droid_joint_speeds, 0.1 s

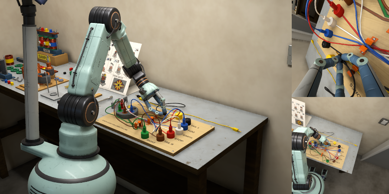R joints -9 22 117 -54 62 -33, 383 -111 56, -8 -72 -69, 9 68 -73, 4, tips 0 -5 145, 12 5 146, -11 4 147. Torso joints 241. Base. Camera -943 -977 782, 75 54 -38, 57 -82 -5

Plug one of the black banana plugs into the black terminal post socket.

[-0.14, 0.34, -0.02, -0.33, 0.29, 0.39, 1.00, 0.000, 0.000, 0.000, 0.000, 0.000, 0.000, 0.000, 0.000, 0.000, 0.000, 0.000, 0.000, 0.00]
